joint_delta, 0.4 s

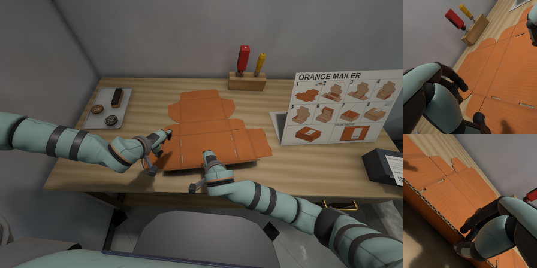R joints 26 19 -65 111 14 -94 93, 366 13 53, 16 4 -99, 96 21 17, 12, tips 13 25 104, 18 51 105, 3 48 106. L joints 64 68 -99 132 15 -64 114, 393 166 122, 19 -8 -98, -91 37 -21, 26, tips 15 -13 90, 13 -66 91, 5 -37 63. Torso joints 288. Base. Head 5 52. Camera 108 8 653, 55 5 -84, 9 -100 -1

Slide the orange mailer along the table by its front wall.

R500500500500500500500488t499506500i500493500m500494500 L500500500500500500500499t500500500i500500500m501500500 E499499
